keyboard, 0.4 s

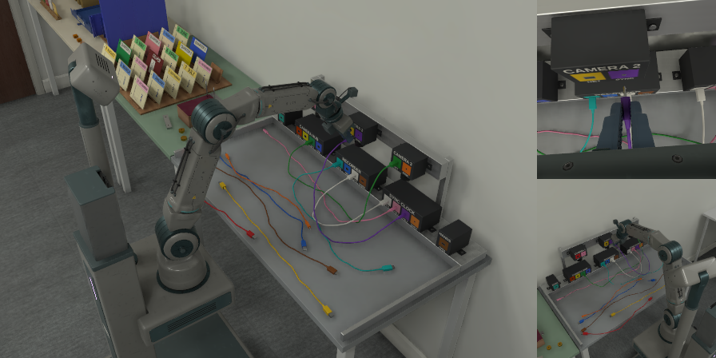R 229 1050 1554, 42 87 27, 55 -1 -84, 9. Base. Camera 1279, -1 62 79, 100 2 0

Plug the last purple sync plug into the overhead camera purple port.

> d10 w7 i1 e1 x9
